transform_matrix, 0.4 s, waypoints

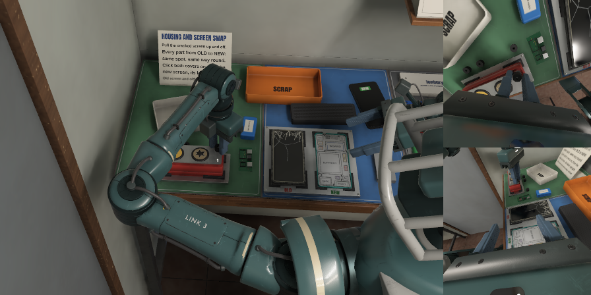R 365 4 147, 20 84 -51, 97 -24 -1, 78. L 455 293 71, 0 0 -100, -78 -63 0, 21. Base. Camera -308 417 1010, 62 -11 -77, -17 -98 0
right matrix: 0.124 0.972 0.200 0.365 0.495 -0.236 0.837 0.004 0.860 -0.005 -0.510 0.147; gripper: 0.078
left matrix: 0.627 -0.779 0.002 0.455 -0.779 -0.627 -0.003 0.293 0.003 0.000 -1.000 0.071; gripper: 0.021
base: 0.000 0.000 0.000

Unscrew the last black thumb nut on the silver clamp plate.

right matrix: 0.126 0.972 0.199 0.365 0.494 -0.235 0.837 0.004 0.860 -0.007 -0.510 0.148
left matrix: -0.227 -0.974 0.006 0.455 -0.974 0.227 0.002 0.293 -0.003 -0.005 -1.000 0.070
